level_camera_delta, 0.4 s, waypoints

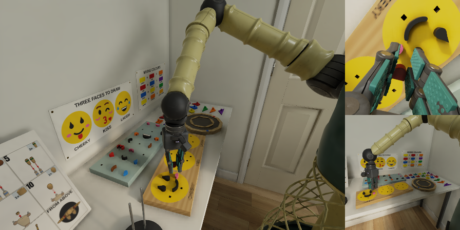R 8 425 469, 0 100 -1, -98 0 -19, 19. Base. Camera 510, 0 43 90, 100 0 0

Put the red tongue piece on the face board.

R533503454500408500492 B500500500
